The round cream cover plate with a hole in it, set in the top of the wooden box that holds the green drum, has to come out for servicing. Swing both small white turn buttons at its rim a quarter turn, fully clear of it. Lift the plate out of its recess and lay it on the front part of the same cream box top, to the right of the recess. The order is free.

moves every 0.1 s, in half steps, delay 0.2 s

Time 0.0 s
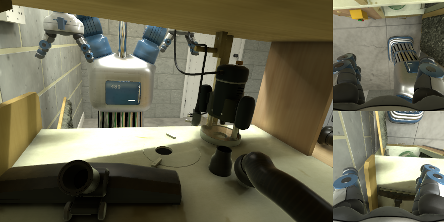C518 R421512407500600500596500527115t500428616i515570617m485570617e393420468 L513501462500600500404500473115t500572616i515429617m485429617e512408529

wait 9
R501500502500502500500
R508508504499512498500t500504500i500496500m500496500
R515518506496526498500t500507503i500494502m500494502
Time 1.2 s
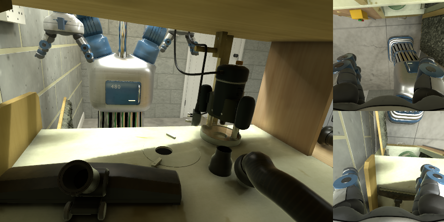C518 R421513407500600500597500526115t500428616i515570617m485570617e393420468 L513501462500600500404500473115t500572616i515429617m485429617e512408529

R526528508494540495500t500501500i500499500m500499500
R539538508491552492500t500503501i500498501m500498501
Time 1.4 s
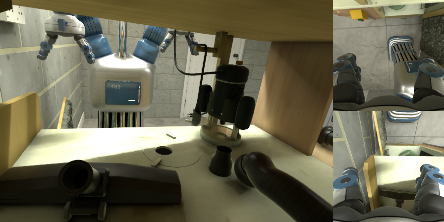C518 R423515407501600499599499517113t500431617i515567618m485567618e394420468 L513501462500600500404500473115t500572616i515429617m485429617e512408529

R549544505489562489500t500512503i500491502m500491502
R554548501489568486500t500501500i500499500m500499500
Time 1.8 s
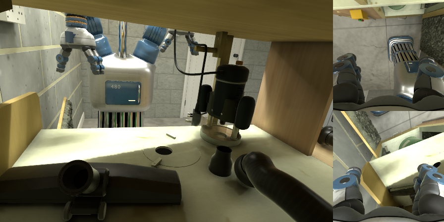C518 R433524408506599489595491472102t500438619i515562619m485562619e402422467 L513501462500600500404500473115t500572616i515429617m485429617e512408529

R564548491490568477500t500501500i500499500m500499500
R564548488489568473500t500506501i500495501m500495501
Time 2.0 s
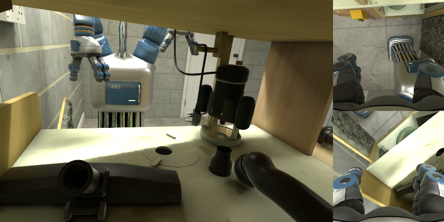C518 R440530408510598483583483448102t500438619i515562620m485562620e408424466 L513501462500600500404500473115t500572616i515429617m485429617e512408529

R565546485492568471500t500496498i500503498m500503498
R568544483494566469500
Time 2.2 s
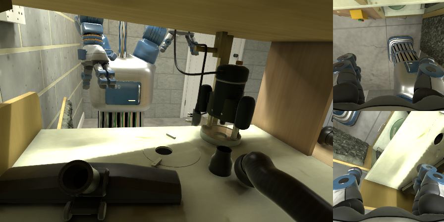C518 R447536406515596476565473429102t500438618i515562619m485562619e415426465 L513501462500600500404500473115t500572616i515429617m485429617e512408529

R568542480494564466500
R570538479496564462500
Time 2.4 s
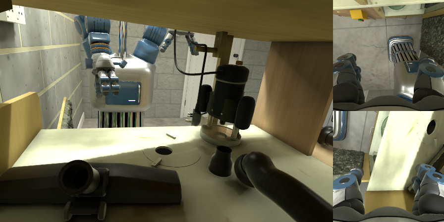C518 R455541404519594470541465416105t500436617i515563619m485563619e422430464 L513501462500600500404500473115t500572616i515429617m485429617e512408529

R568534477497562460500
R567534476497560457500i500501500m500501500
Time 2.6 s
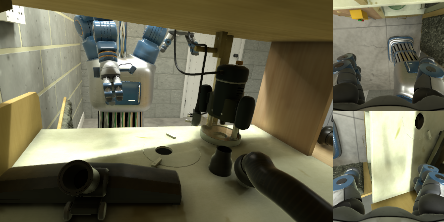C518 R462545402523590463513460410110t500433616i515566617m485566617e427435463 L513501462500600500404500473115t500572616i515429617m485429617e512408529

R568530473500560454500
R566526471502556453500
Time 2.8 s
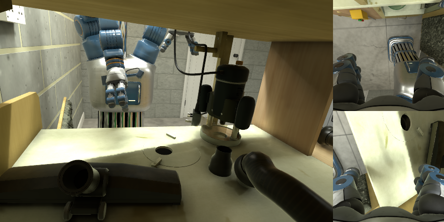C518 R470549399528585456486458410111t500432616i515566617m485566617e430440461 L513501462500600500404500473115t500572616i515429617m485429617e512408529

R559520475503548455500
R550514479502542460500
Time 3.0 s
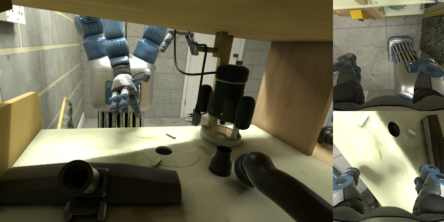C518 R477552396532580450459464416112t500432616i515567617m485567617e431446458 L513501462500600500404500473115t500572616i515429617m485429617e512408529

R539508482501532466500
R529506488500522474500
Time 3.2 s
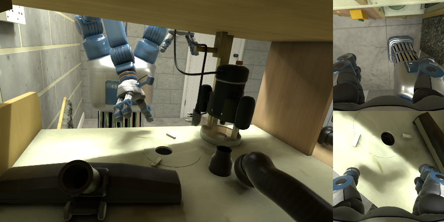C518 R483554393535576445441473424112t500432616i515567617m485567617e431451455 L513501462500600500404500473115t500572616i515429617m485429617e512408529

R515502491501514484500
R509500495501506492500
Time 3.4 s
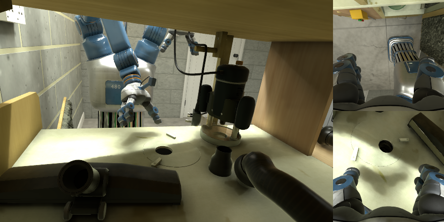C518 R486555392538572442432479430112t500432616i515567617m485567617e429454453 L513501462500600500404500473115t500572616i515429617m485429617e512408529

R504500499
hold
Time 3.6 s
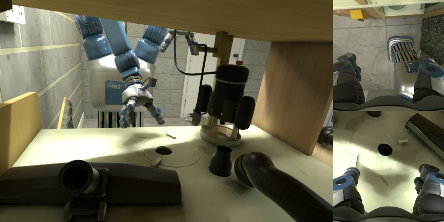C518 R487555391538571441429482432112t500432616i515567617m485567617e428456452 L513501462500600500404500473115t500572616i515429617m485429617e512408529

R500498500500500500500
hold
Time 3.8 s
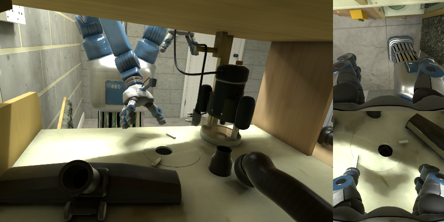C518 R488555391539571441429482432112t500432616i515567617m485567617e428456452 L513501462500600500404500473115t500572616i515429617m485429617e512408529

hold
R501500502
hold
R500498500 L498498501
Re492502499 Le499506506
Re491504502 Le499514508
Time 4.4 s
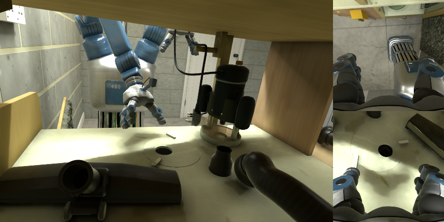C518 R488555391539571441429482432112t500432616i515567617m485567617e429456452 L513501462500600500404500473115t500572616i515429617m485429617e512408529

Re496504505 L501498502e497518510
Re499502508 Le497520512
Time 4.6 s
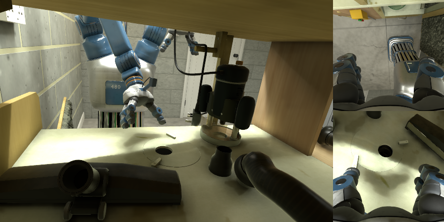C518 R488555391539571441429482432112t500432616i515567617m485567617e428456452 L512501462500600500404500473115t500572616i515429617m485429617e512409530

Re501504512 Le497526512
Re501504514 L500498500e495530514
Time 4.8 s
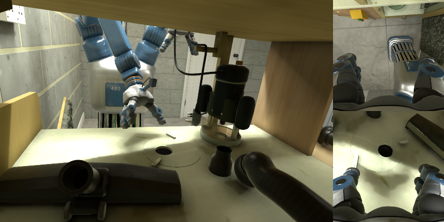C518 R488555391539571441429482432112t500432616i515567617m485567617e427457453 L513501462500600500404500473115t500572616i515429617m485429617e511411531

Re501506517 Le495532514
Re501506517 Le497534515
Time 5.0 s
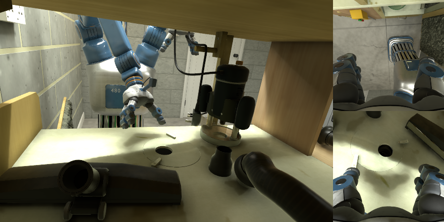C518 R488555391539571441429482432112t500432616i515567617m485567617e428458454 L513501462500600500404500473115t500572616i515429617m485429617e511415533

Re502506519 Le497536512
Re503508520 Le497536512
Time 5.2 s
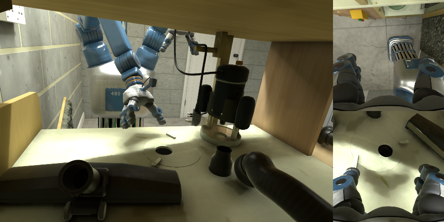C518 R488555391539571441429482432112t500432616i515567617m485567617e428458456 L513501462500600500404500473115t500572616i515429617m485429617e510419534

Re504508522 Le496536511
Re504510522 Le496536511
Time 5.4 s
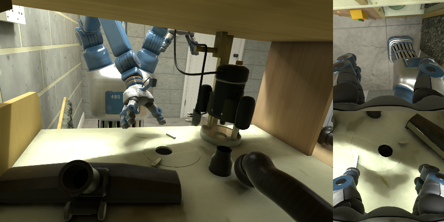C518 R488555391539571441429482432112t500432616i515567617m485567617e428459458 L513500462500600500404500473115t500572616i515429617m485429617e510423535

Re504510522 Le497538510
Re506512524 Le499538508
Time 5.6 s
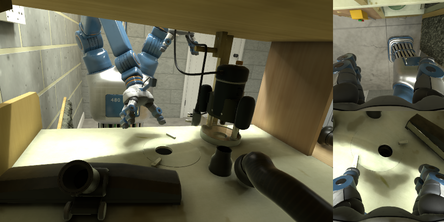C518 R488555391539571441429482432112t500432616i515567617m485567617e428461460 L513500462500600500404500473115t500572616i515429617m485429617e510427537

Re507512525 Le498538507
Re508512524 Le496534505
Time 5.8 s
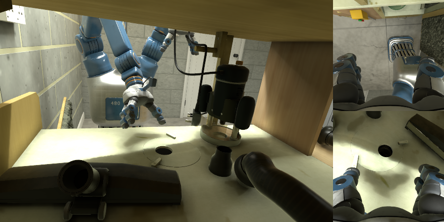C518 R488555391539571441429482432112t500432616i515567617m485567617e429462463 L513500462500600500404500473115t500572616i515429617m485429617e509431538

Re507510519 L498500501e498526504
Re507508515 Le500520503
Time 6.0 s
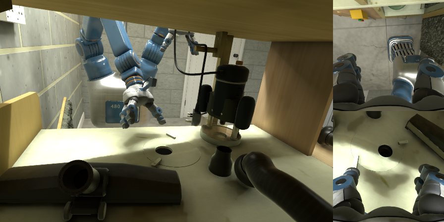C518 R488555391539571441429482432112t500432616i515567617m485567617e430464466 L513500462500600500404500473115t500572616i515429617m485429617e509435538

R498502501e506508511 Le498516501
Re503506508 L500502500
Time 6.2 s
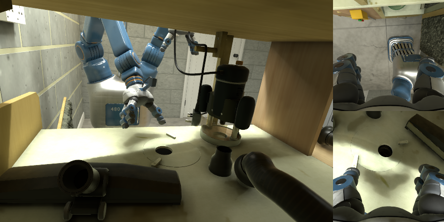C518 R488555391539571441429482432112t500432616i515567617m485567617e430464467 L512500462500600500404500473115t500572616i515429617m485429617e509437539

hold
hold
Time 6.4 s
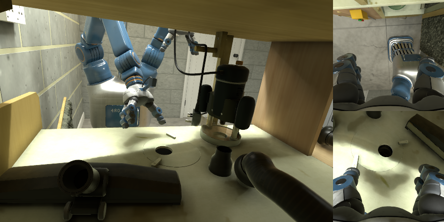C518 R488555391539571441429482432112t500432616i515567617m485567617e431465468 L513500462500600500404500473115t500572616i515429617m485429617e509439539

R514502476
R529508452
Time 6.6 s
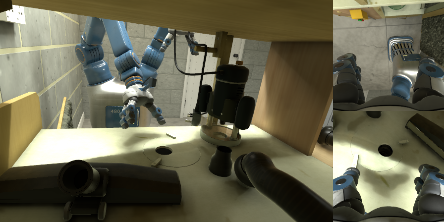C518 R487555391539571441429482432112t500432616i515567617m485567617e431465468 L513500462500600500404500473115t500572616i515429617m485429617e509439539

R530520454
R523528464
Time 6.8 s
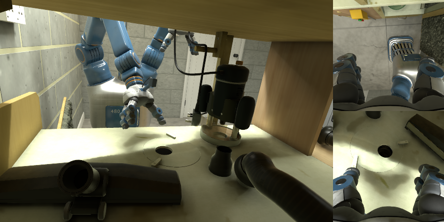C518 R490555387539571441429483432112t500432616i515567617m485567617e436469468 L512500462500600500404500473115t500572616i515429617m485429617e509439539

R513534477
R509536488
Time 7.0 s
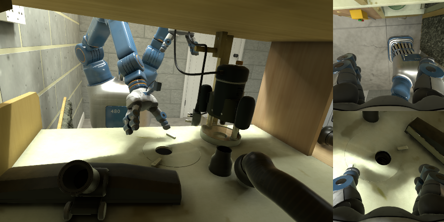C518 R493558382539571441429483432112t500432616i515567617m485567617e441475467 L513501462500600500404500473115t500572616i515429617m485429617e509439539

R512526503499500498500
R517514515
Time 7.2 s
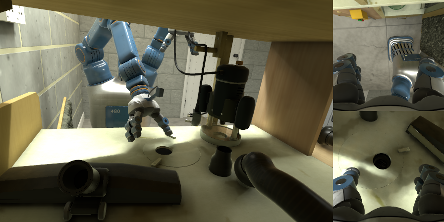C518 R494562380538571441429483432112t500432616i515567617m485567617e441478465 L513501462500600500404500473115t500572616i515429617m485429617e509439539

R520512520
R524512522
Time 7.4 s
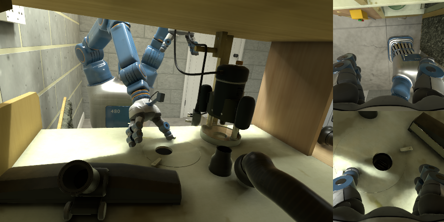C518 R495564381539571441428483432111t500433616i515567617m485567617e441479465 L512501462500600500404500473115t500572616i515429617m485429617e509439539

R524514522t500497499
R521516524t500495498
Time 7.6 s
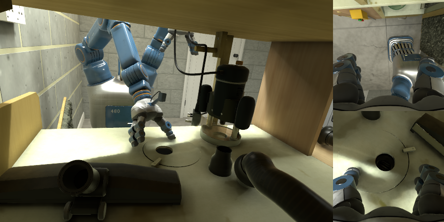C518 R497564382540570441428484432109t500435617i515567617m485567617e442479466 L512501462500600500404500473115t500572616i515429617m485429617e509439539

R519516528t500493498
R517518532t500491497
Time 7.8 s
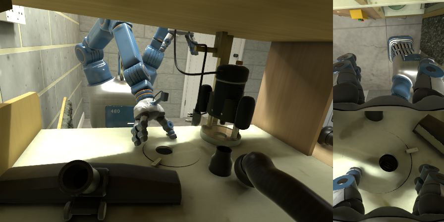C518 R499563383540570441428484432106t500438618i515567617m485567617e443478467 L512501462500600500404500473115t500572616i515429617m485429617e509439539

R513518533t500489496
R509518534t500487495
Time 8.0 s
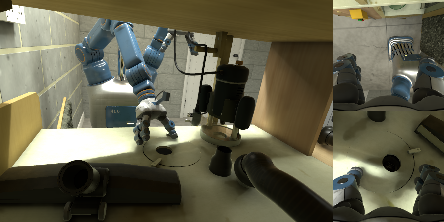C518 R500563385540570441428484433105t500439618i515567617m485567617e443478467 L512501462500600500404500473115t500572616i515429617m485429617e509439539

R502518532t500487495
R499518534t500487495
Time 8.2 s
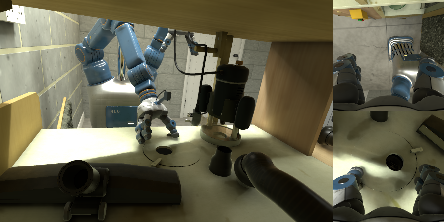C518 R501564387540570440427484433107t500438618i515567617m485567617e443477468 L512501462500600500404500473115t500572616i515429617m485429617e509439539

R495516529t500488495
R494516525t500490495
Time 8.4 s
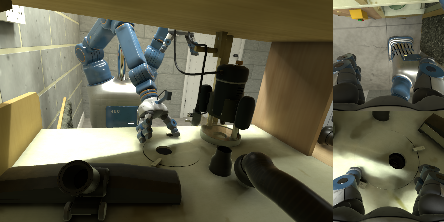C518 R501564389540570440427485434110t500434617i515567617m485567617e442476468 L512501462500600500404500473115t500572616i515429617m485429617e509439539

R496514518
hold
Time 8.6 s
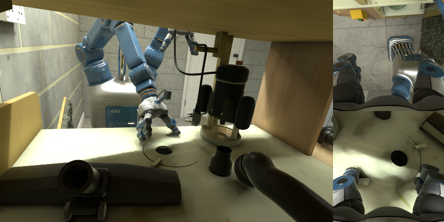C518 R500564391539570440427485434114t500430616i515567617m485567617e441475468 L513501462500600500404500473115t500572616i515429617m485429617e509439539

Rt500494496
hold
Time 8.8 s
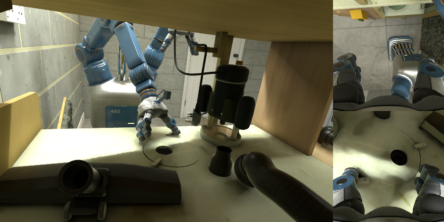C518 R500564391539569440426485435114t500430615i515567617m485567617e442475468 L513501462500600500404500473115t500572616i515429617m485429617e509439539

R497512515t500494497
R494498505499498506500t500495497
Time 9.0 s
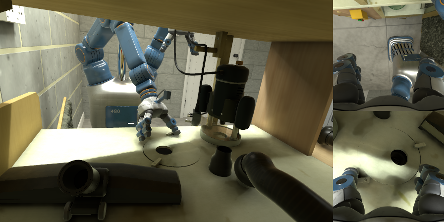C518 R500564391539569440426485435114t500430615i515567617m485567617e442475468 L513501462500600500404500473115t500572616i515429617m485429617e509439539

R491480489498502507500
R487464460495506506500t500497498
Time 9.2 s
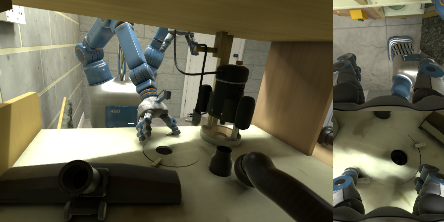C518 R500564391538570439426485435115t500430615i515567617m485567617e443475469 L513501461500600500404500473115t500572616i515429617m485429617e509439539

R485458431494512502500t500501501
R483468412493516501500t500505503
